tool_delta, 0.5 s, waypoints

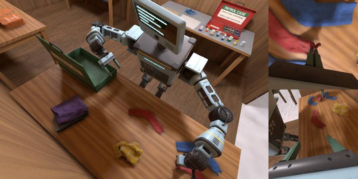R -66 692 657, 63 64 -44, -59 3 -81, 90. L 380 872 83, -4 100 2, -97 -4 24, 4. Base. Camera 941, 9 81 58, 99 -11 0

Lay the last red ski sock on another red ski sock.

R500500500 L493480301467499497496 B500500500
